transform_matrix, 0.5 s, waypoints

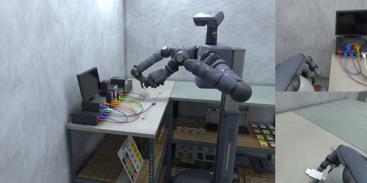R 510 -449 57, 14 -48 -87, -96 -29 1, 7, tips 16 30 125, 16 60 126, 6 44 67, -10 40 59, -21 40 53. L 399 360 289, 17 -47 -86, -94 -34 0, 15, tips 17 -26 106, 17 -69 108, 6 -43 74, -10 -40 66, -21 -40 59. Base. Camera 358 1631 636, 10 -95 -29, -99 -10 0
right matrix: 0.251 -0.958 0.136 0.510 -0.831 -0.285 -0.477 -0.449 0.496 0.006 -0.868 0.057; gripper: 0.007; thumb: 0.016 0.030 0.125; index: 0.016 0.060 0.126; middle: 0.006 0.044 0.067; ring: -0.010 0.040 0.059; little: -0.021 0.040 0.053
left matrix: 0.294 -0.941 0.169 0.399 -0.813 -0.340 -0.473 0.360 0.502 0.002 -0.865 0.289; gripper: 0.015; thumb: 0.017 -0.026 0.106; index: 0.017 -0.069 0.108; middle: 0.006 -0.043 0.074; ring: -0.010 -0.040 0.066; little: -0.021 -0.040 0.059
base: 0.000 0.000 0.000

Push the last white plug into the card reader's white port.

right matrix: 0.539 -0.790 0.293 0.527 -0.683 -0.613 -0.397 -0.413 0.493 0.014 -0.870 0.088; gripper: 0.000; thumb: 0.016 0.039 0.123; index: 0.017 0.053 0.124; middle: 0.006 0.044 0.065; ring: -0.011 0.042 0.058
left matrix: 0.295 -0.941 0.169 0.399 -0.813 -0.340 -0.473 0.360 0.502 0.002 -0.865 0.289; middle: 0.006 -0.043 0.075
